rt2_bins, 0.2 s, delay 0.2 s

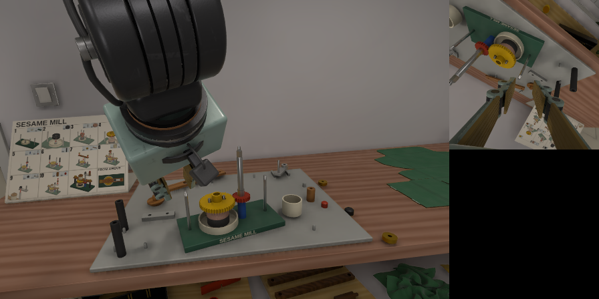R 319 -484 169, 71 9 -69, -36 90 -24, 40. Base. Camera -128 -547 372, 95 -7 -30, -10 -99 -6

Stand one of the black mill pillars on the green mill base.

0 128 145 127 124 152 144 196 128 128 128
